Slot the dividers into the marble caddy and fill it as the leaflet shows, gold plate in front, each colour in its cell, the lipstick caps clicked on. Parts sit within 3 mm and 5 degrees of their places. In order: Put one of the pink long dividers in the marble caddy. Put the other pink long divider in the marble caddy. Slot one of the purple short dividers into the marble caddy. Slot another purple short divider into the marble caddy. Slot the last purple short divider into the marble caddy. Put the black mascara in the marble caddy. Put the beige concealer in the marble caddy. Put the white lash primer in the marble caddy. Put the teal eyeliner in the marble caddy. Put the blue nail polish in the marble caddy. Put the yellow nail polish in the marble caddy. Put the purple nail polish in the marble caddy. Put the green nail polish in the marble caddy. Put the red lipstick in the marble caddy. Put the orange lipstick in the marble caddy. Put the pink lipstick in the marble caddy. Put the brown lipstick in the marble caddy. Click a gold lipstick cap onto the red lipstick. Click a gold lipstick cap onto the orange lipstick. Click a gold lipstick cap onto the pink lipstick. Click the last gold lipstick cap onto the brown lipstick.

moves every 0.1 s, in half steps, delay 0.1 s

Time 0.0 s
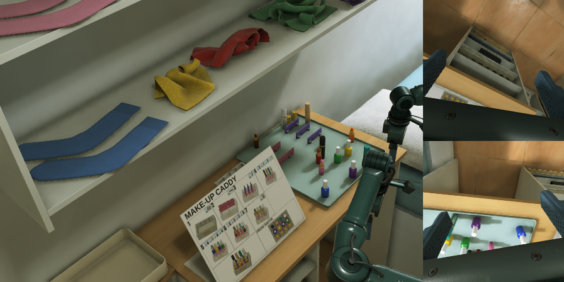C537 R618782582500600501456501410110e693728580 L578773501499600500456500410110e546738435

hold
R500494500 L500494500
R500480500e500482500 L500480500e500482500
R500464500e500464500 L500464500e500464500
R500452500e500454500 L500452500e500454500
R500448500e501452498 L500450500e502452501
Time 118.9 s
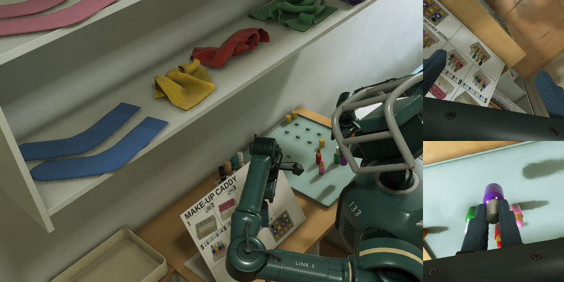C537 R579804619500600501430501429014e641721593 L507758506499600500477500403110e490723435

R388480505
R388484505
R390486503
R388486505
R388488505
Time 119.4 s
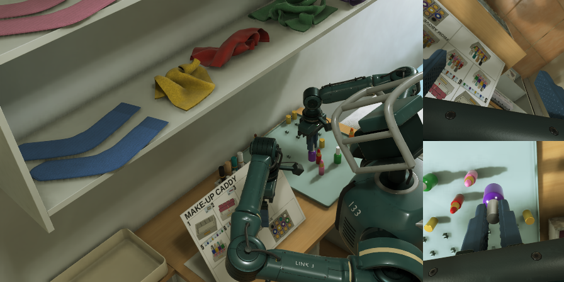C537 R550799620500600501430501429014e620731608 L507758506499600500477500403110e490723435

R390488506
R388486505
R388484505
R388488505
R388492505e388528496
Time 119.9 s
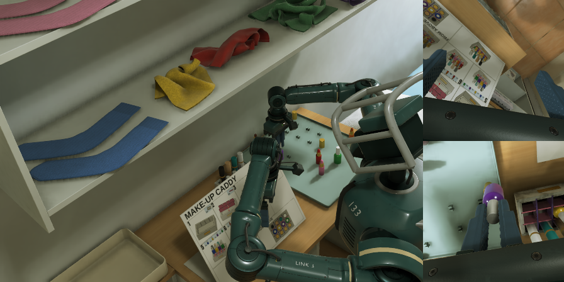C537 R520795622500600500430501429014e591744614 L507758506499600500477500403110e490723435

R390502503
R391516505
R407542505
R428568504
R456574505
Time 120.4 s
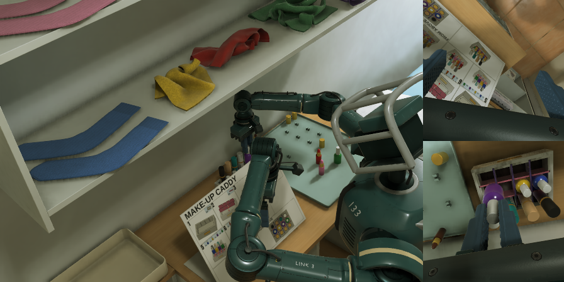C537 R493801623501600500430501429014e564751608 L507758506499600500477500403110e490723435

R480562504
R495540503
hold
hold
hold
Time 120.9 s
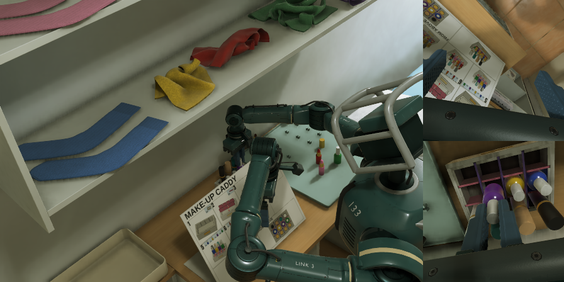C537 R488812623500600501430501429014e561754606 L507758506499600500477500403110e490723435

hold
R500508500
R500516500
R500520500
R502522501
R500530500
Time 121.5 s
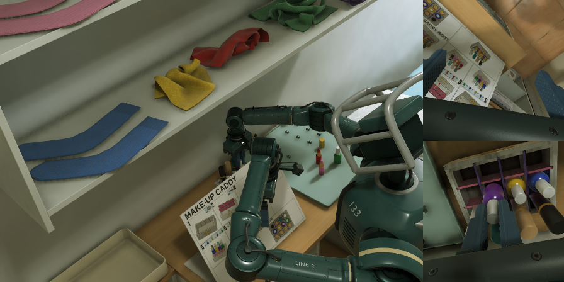C537 R488816623500600501430501429014e561756606 L507758506499600500477500403110e490723435

R500536500
R500532500
R500520500
R500510500
hold
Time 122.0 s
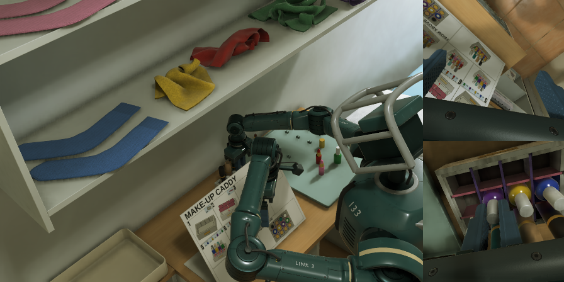C537 R488822623500600501430501429014e561758605 L507758506499600500477500403110e490723435

hold
hold
R500502500498500499510
R500502500498500499509
hold
hold
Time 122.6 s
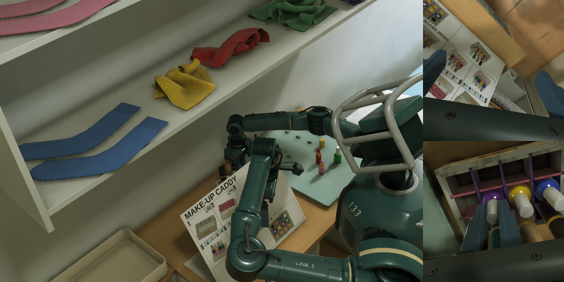C537 R488822623501600501430501429014e560758604 L507758506499600500477500403110e490723435

hold
hold
hold
hold
R500490500
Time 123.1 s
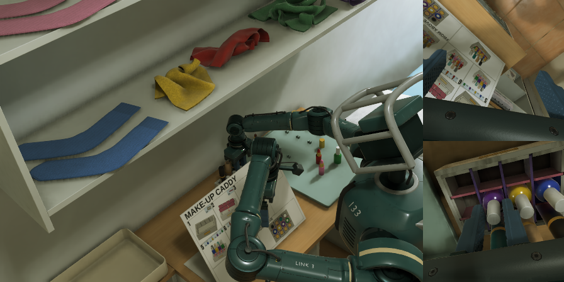C537 R488822623501600501430501429023e560758604 L507758506499600500477500403110e490723435

R500470500
R509450502e515472513
R523436504
R549444510500500500513
R578464516
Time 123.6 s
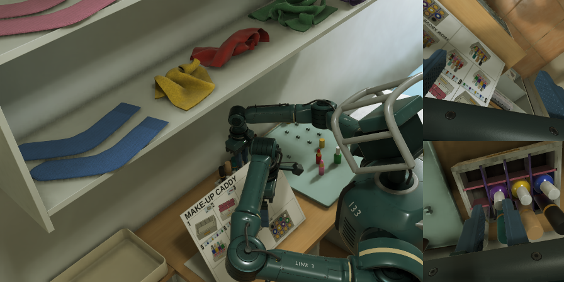C537 R494810624500600501430501429026e567752608 L507758506499600500477500403110e490723435

R599484519
R605496519
R606502517
R608504518
R608504521
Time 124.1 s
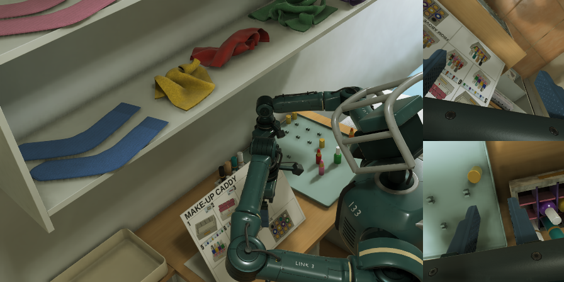C537 R521809629500600501430501429036e594745613 L507758506500600500477500403110e490723435

R607502520
R607502520
R607502520
R607504520
R607504520e569456472
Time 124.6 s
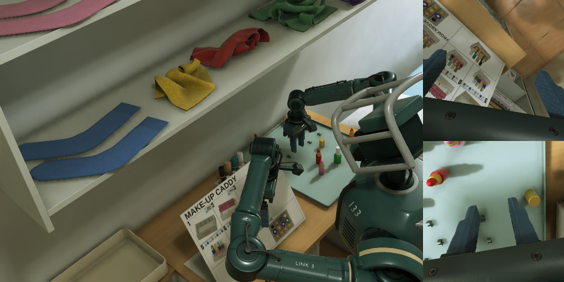C537 R550809634500600501430501429036e617731609 L507758506500600500477500403110e490723435

R607502520
R605502519
R605508519
R598514518500500500500
R576522515
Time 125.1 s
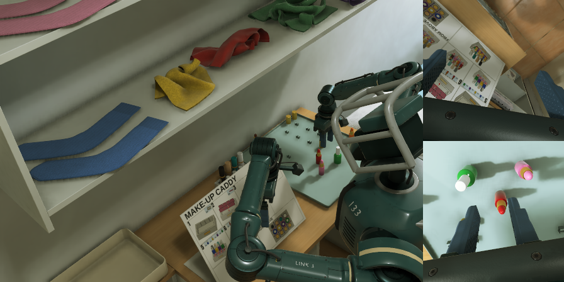C537 R580812640500600501430501429036e632721600 L507758506499600500477500403110e490723435

R546528510
R522524505
R509512502
hold
hold
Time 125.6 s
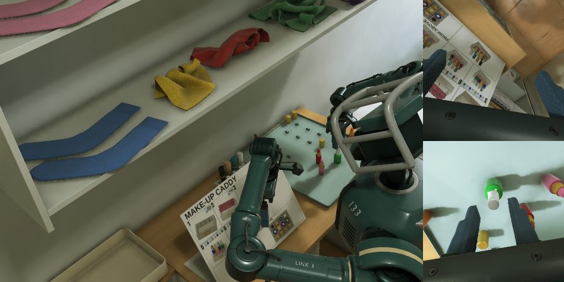C537 R585816641500600501430501429036e633721599 L507758506499600500477500403110e490723435

hold
R499518502
R499536502
R499540502
R500532500
R500518500
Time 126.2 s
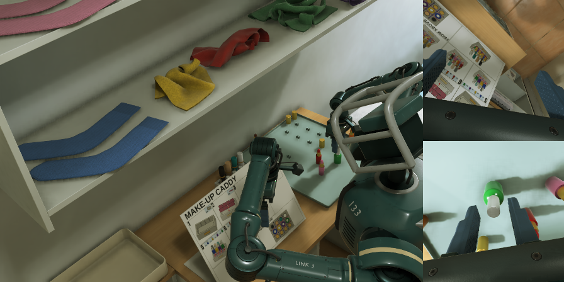C537 R584823641500600500430501428036e630723602 L507758506499600500477500403110e490723435

R500506500
hold
R500500500500500500464
hold
hold
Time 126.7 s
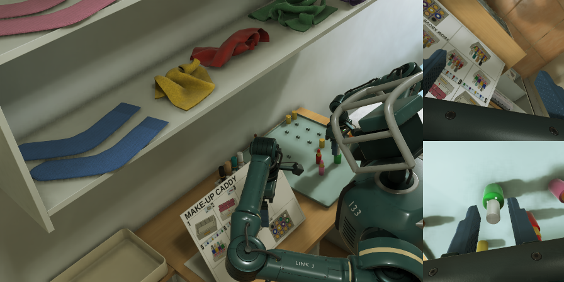C537 R585824641500600501430501429022e630723602 L507758506499600500477500403110e490723435

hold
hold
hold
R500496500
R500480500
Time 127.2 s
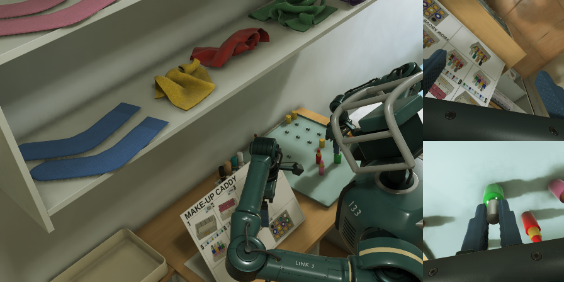C537 R585824641500600501430501428014e630723602 L507758506499600500477500403110e490723435

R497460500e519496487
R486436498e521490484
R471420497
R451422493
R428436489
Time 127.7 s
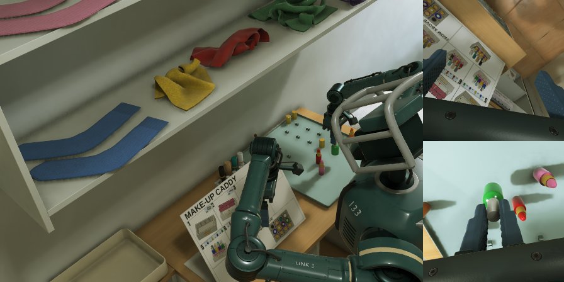C537 R577805640500600501430501429014e633721599 L507758506499600500477500403110e490723435

R410458489
R401478487
R398496487
R398504487
R397508486
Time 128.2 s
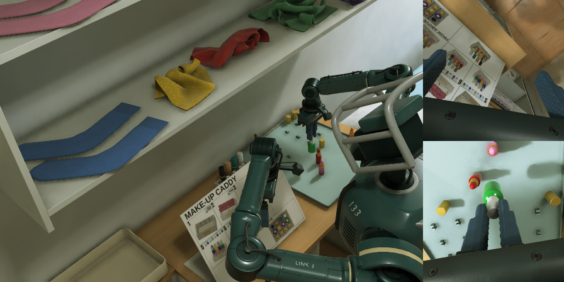C537 R550802637500600500430501429014e619729608 L507758506499600500477500403110e490723435

R397508486
R397510486
R398510487
R398508487
R397508486
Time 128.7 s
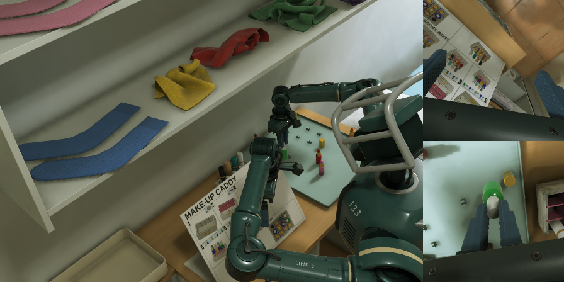C537 R525804633500600500430501429014e597744613 L507758506499600500477500403110e490723435

R397510486
R398514487e400532488
R403520488
R414524490
R441528492
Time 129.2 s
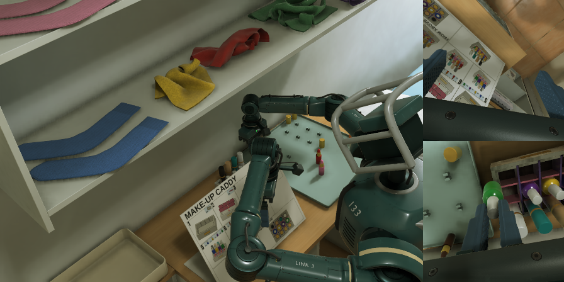C537 R497809630501600500430501429014e571753610 L507758506499600500477500403110e490723435

R467526496
R487516500
hold
hold
hold
hold
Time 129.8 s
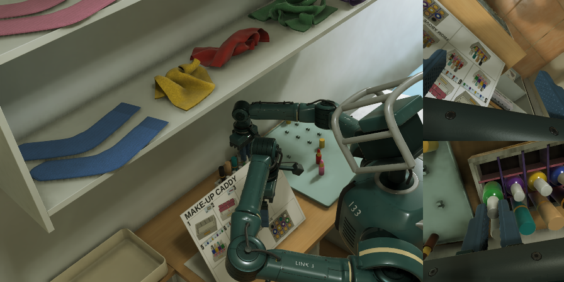C537 R495812629500600501430501429014e566755608 L507758506499600500477500403110e490723435

R500508500499500502500
R500518500
R500528500
R500532500
R500528500
R500520500
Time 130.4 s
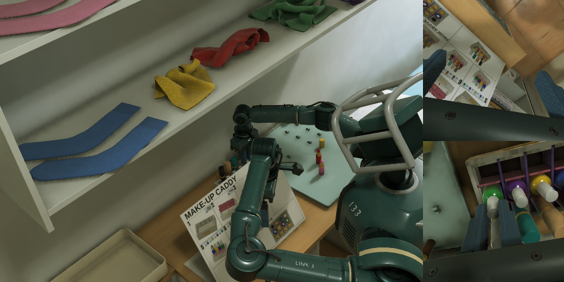C537 R495818629500600500430500429014e566757607 L507758506499600500477500403110e490723435

hold
hold
hold
R500502500499500502510
R500502500499500502509
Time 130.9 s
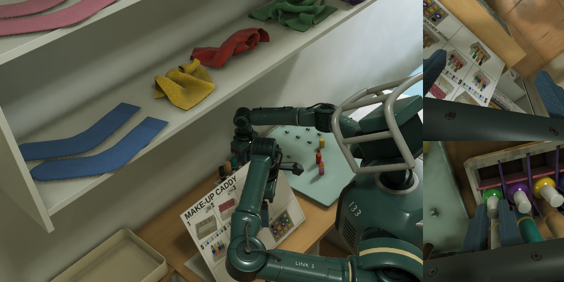C537 R495820629499600500430499429015e566758607 L507758506499600500477500403110e490723435

R500502500500500500500
hold
R500490500
R499470502
R506456500
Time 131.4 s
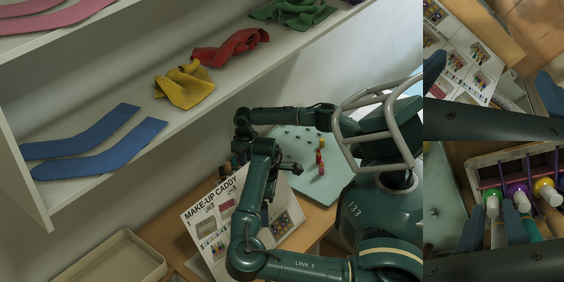C537 R495817630499600500430499429023e567757607 L507758506499600500477500403110e490723435

R518454494
R544464488500504500500
R572474480500510500500
R594482475498518499500
R603488472500524497500
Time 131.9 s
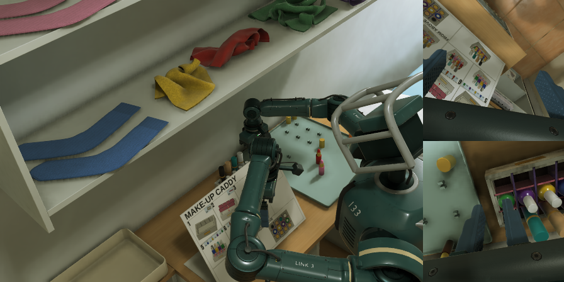C537 R511808625499600501424500436023e583751612 L507758506500600500477500403110e490723435

R604494470500526497500
R604498470498528499500
R606500472498528499500
R606502472498528499500
R603508472498524499500e582436478
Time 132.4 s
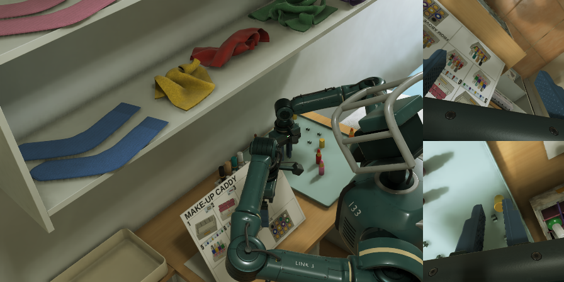C537 R539808617500600501410501456023e609736612 L507758506500600500477500403110e490723435

R597514472498520499500
R578518477498514499500
R551524486
R524520494
R510510498
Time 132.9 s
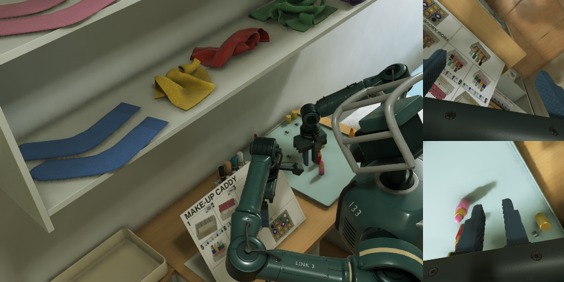C537 R554812613500600501407501464023e621726607 L507758506499600500477500403110e490723435

R503502500
hold
hold
hold
Re508514499
Re514524499
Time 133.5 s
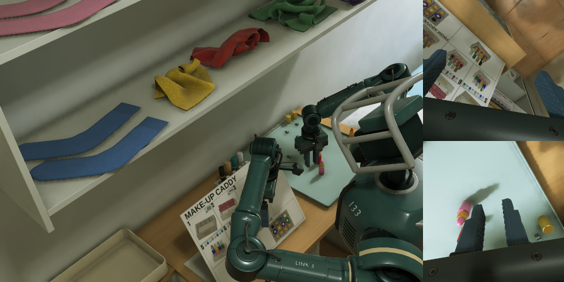C537 R554813613501600501407501464023e622727607 L507758506499600500477500403110e490723435

Re511524499
Re508520499
Re508520499
Re506520500
hold
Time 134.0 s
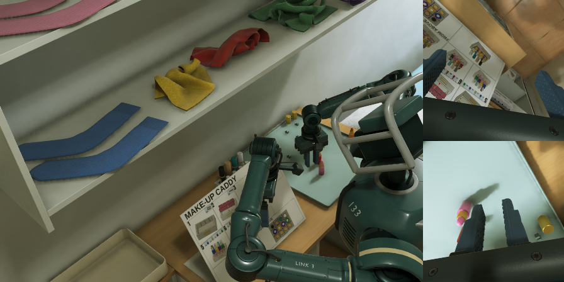C537 R554813613501600501407501464023e624733606 L507758506499600500477500403110e490723435

Re503510500
hold
hold
hold
B498498502
B495495505
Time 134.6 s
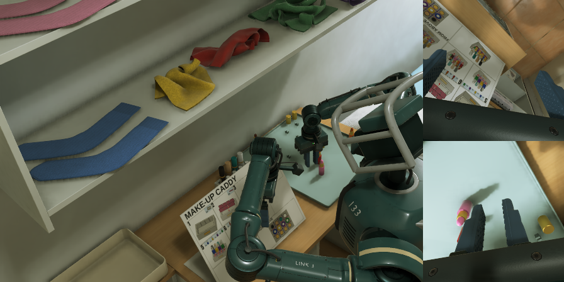C537 R554813613501600501407501463023e624734606 L507758506500600500477500403110e490723435

B491490510
B486485515
B482480521
R501500501 B478475525
B475471529
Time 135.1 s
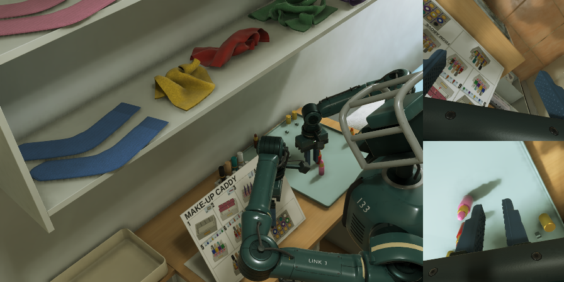C537 R555813617501600501409501458023e626734615 L515758507500600500483500401110e502723436

B472468532
B470466535
B468463537
B467462538
B467461538
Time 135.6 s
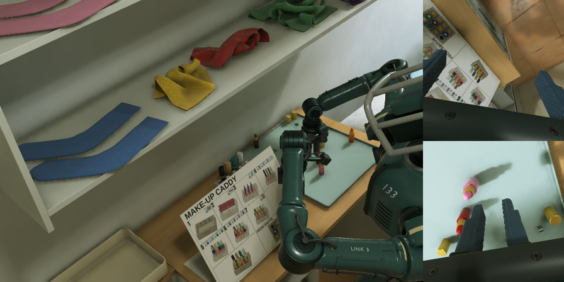C537 R557812625501600501415501447023e627734634 L530758512499600500495500400110e528723440

B467462538
B467462538
B468464537
B471466534
B473469531
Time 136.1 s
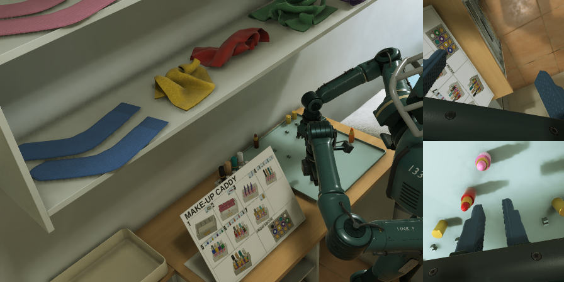C537 R558813637500600501424501435023e626734653 L548758520499600500510500400110e555723447

B476473528
B479477524
B484482519
B488486514
B492491509
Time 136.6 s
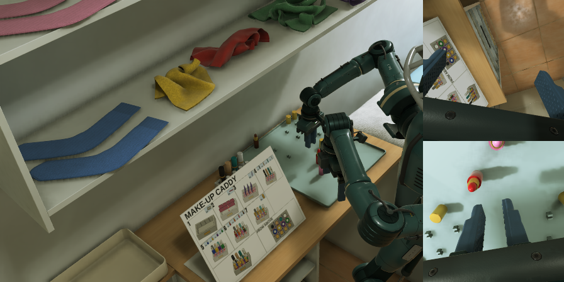C537 R557813642500600501429501429023e624734665 L557758525499600500518500402110e570723454

hold
hold
hold
hold
hold
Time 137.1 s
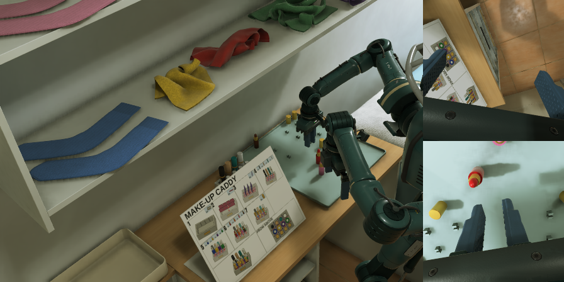C537 R557813643500600501430501429023e624734666 L558758526499600500519500402110e571723454

R511494499
R524492500500500500513
R539504499
R546522498
R534530497
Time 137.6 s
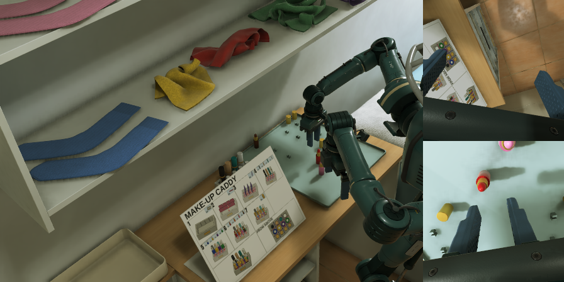C537 R564814643500600501430501429036e630731665 L558758526499600500519500402110e571723454

R517528499
R504518500
hold
hold
hold
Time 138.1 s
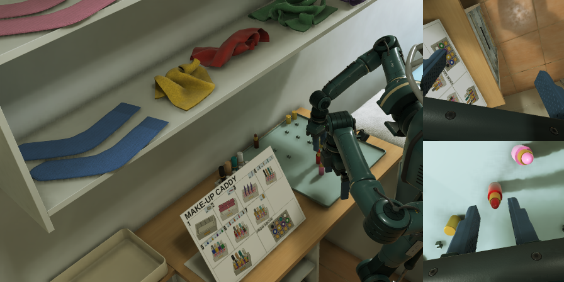C537 R566818642500600501430501429036e630731665 L558758526499600500519500402110e571723454

R498512501
R496524502
R496532502
R498534501
R500530500
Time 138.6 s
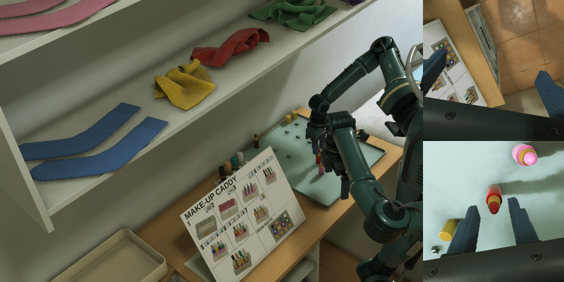C537 R566824643501600501430501429036e626732666 L558758526499600500519500402110e571723454

R500520500
R500510500
R500504500
hold
R500500500500502500464
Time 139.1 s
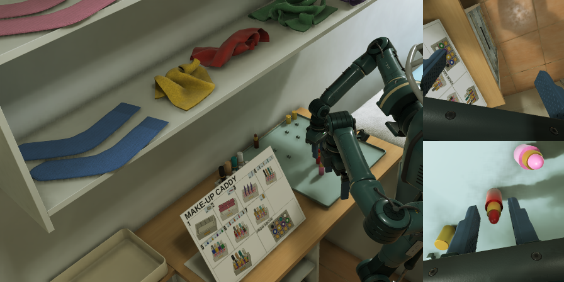C537 R566827643500600501430501429036e625732666 L558758526499600500519500402110e571723454

hold
hold
hold
hold
hold
R498496501
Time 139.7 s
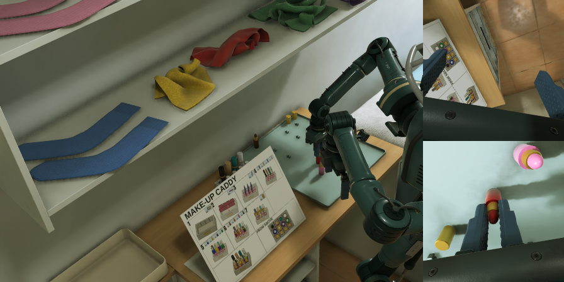C537 R566827643500600501429501429015e625732666 L558758526499600500519500402110e571723454

R493482499
R481468498
R452462496
R420466494
R399474493500498500500
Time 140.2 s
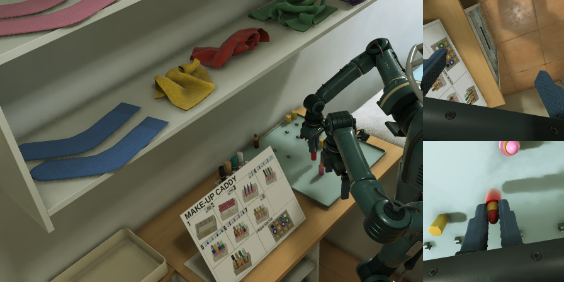C537 R556819642500600501429501429015e620734666 L558758526499600500519500402110e571723454

R394480491
R392482487
R393484484
R396486476
R398486467e408520464
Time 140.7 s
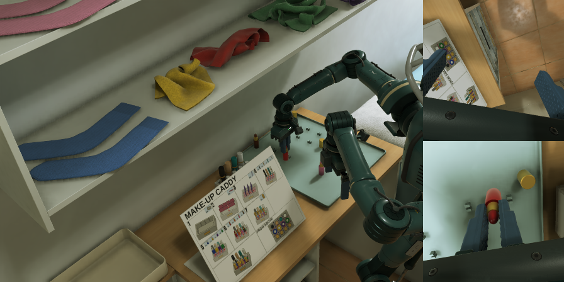C537 R527815638501600500430501429015e596742661 L558758526499600500519500402110e571723454

R401486459e409512457
R404484451e410506450
R408486442e415512443
R412486436e419510437
R418490430
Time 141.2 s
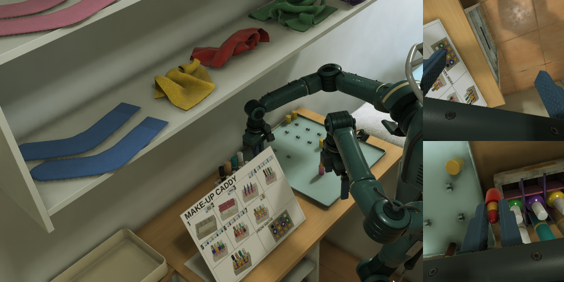C537 R502811624501600501430501429015e572745647 L558758526499600500519500402110e571722454

R421488427
R425494427
R433504432
R451516452
R471522472
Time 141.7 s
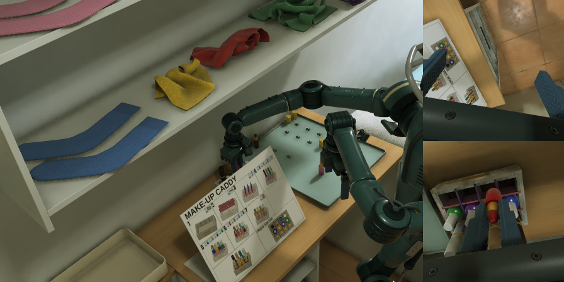C537 R483811606501600501430501429015e555748625 L558758526499600500519500402110e571723454

R489518490
hold
hold
hold
R498506501
R497514499
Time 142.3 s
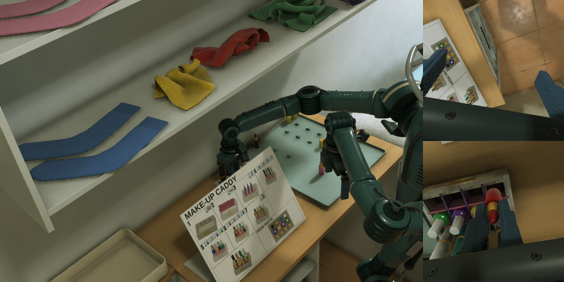C537 R482813606500600501430501429015e554749623 L558758526499600500519500402110e571723454

R497518499
R498518501
R498520501
R500524500
R500530500
